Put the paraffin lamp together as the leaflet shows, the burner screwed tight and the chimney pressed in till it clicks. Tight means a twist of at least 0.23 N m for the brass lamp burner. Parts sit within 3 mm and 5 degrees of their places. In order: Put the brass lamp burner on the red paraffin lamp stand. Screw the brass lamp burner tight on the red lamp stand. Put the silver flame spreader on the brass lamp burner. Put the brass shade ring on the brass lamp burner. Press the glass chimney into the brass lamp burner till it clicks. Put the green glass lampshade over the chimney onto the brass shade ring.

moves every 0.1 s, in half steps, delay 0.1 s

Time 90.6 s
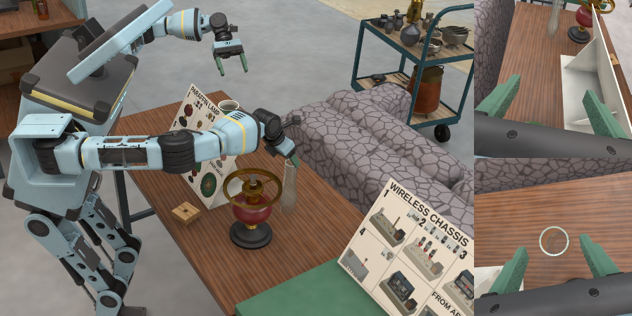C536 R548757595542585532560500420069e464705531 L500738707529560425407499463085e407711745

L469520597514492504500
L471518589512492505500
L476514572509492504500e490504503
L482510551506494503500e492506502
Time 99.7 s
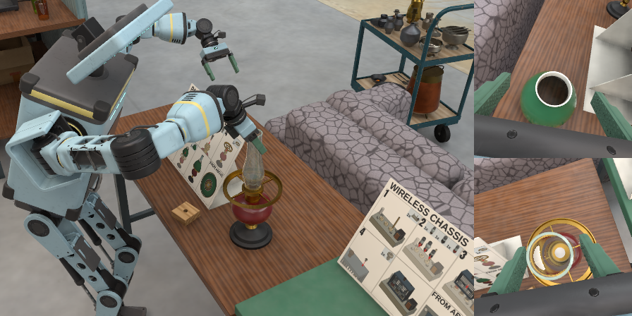C536 R519723567548585524545500411069e445680493 L492757736543566439419500442109e396712746

R433492448498520501500 L492564498506522503500
R427518437498528501500 L494536497504514503500
R428542435500532500500
R432556434500532500500e451514447
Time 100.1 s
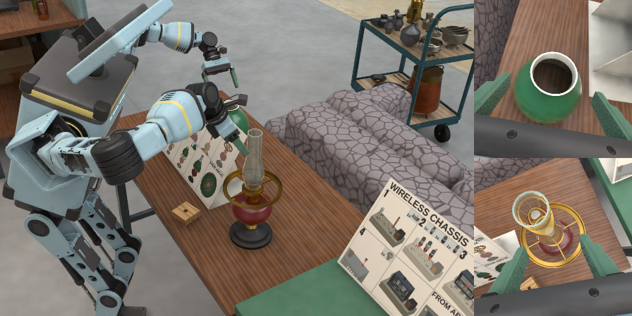C536 R506720557551585517533499405069e436678483 L490774735533569436411500455109e403713745

R439560433500534500500e455516454
R450564429499536503500e463522461
R464568422499536503500e466532464
R482570417500538500500e471536468
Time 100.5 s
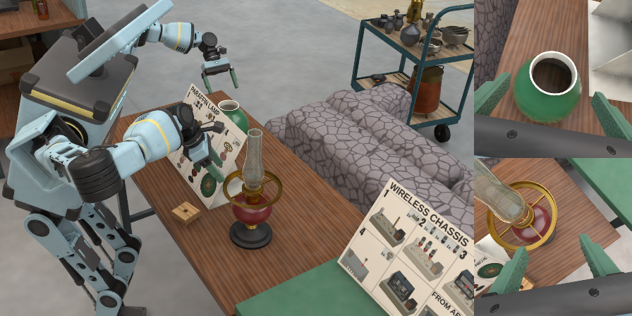C536 R493731544554584505510500401069e426682473 L490774735533569436411500454109e402713745

R494570414500538500500
R506568415498538501500
R515568414498536501500
R525564416500536500500
